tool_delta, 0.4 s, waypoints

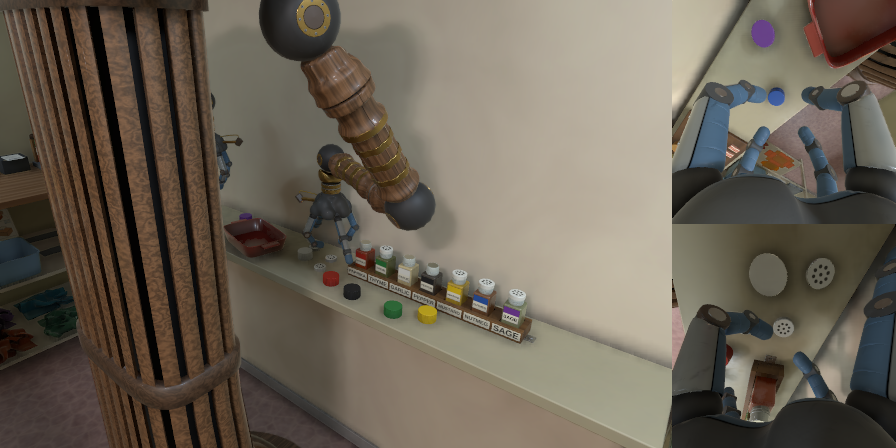R -12 619 1306, 0 100 0, 93 0 37, 47, tips 0 -33 163, 143 0 160, 0 34 163, -146 0 157. L -443 496 1570, 1 100 0, 77 0 -64, 75, tips 0 47 179, 47 0 179, 0 -47 179, -47 0 179. Base. Camera 1531, 0 39 92, 100 -1 0

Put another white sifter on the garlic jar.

R500500554500500500501t500500500i504500496m500500500r500500501 L500500500t500500500i500500500m500500500r500500500 B500500500
